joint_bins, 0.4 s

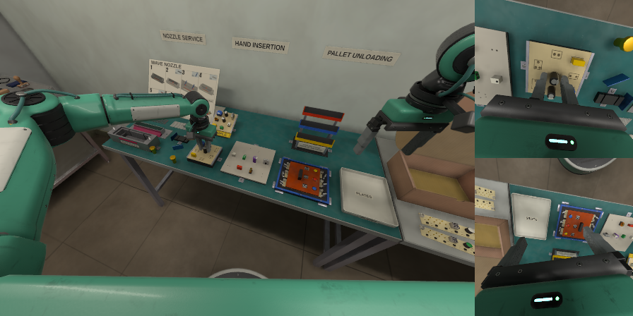R joints 112 73 -89 124 -72 104 -127, 429 -353 271, 0 0 -100, 0 100 0, 110. L joints 94 30 -106 86 94 -76 36, 650 147 50, 0 0 -100, 34 94 0, 27. Torso joints 472. Camera 134 0 562, 67 1 -74, 1 -100 0

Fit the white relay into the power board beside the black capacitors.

127 128 128 128 127 127 128 255 137 117 134 127 136 117 137 62 130
